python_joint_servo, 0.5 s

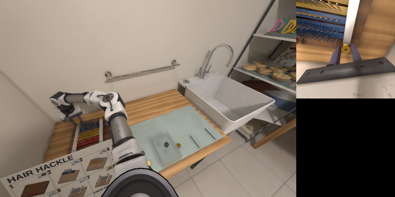R joints -8 92 -103 61 98 -80 -143, 755 402 826, 0 1 -100, -52 85 1, 31. Torso joints 622. Base. Camera 253 -15 1421, 74 -14 -66, -18 -98 0
arm.servo_j([-0.137, 1.609, -1.795, 1.073, 1.717, -1.388, -2.501])
arm.gripper.move(0.031)
torso.move(0.622)
base.move(0.000, 0.000, 0.000)

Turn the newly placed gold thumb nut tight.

arm.servo_j([-0.142, 1.619, -1.830, 1.071, 1.744, -1.363, -2.295])
arm.gripper.move(0.000)
torso.move(0.627)
